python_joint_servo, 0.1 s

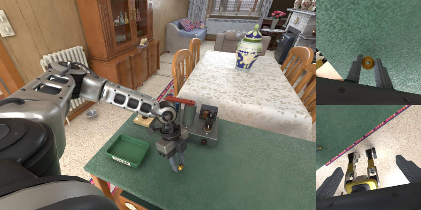R joints 154 32 -120 90 -39 101 -131, 370 -162 1257, 0 0 -100, 0 -100 0, 110. L joints 77 66 -104 109 -86 55 -54, 376 235 818, -2 -35 -94, 100 -3 -1, 26. Torso joints 410. Base. Head 45 35. Camera 102 63 1300, 57 58 -57, 71 -70 0
right.servo_j([2.680, 0.552, -2.086, 1.564, -0.682, 1.766, -2.292])
right.gripper.move(0.110)
left.servo_j([1.340, 1.155, -1.810, 1.903, -1.497, 0.953, -0.945])
left.gripper.move(0.026)
torso.move(0.410)
base.move(0.000, 0.000, 0.000)
head.move(0.793, 0.612)

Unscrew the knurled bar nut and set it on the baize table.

left.servo_j([1.183, 1.169, -1.711, 1.753, -1.091, 0.841, -1.373])
left.gripper.move(0.018)
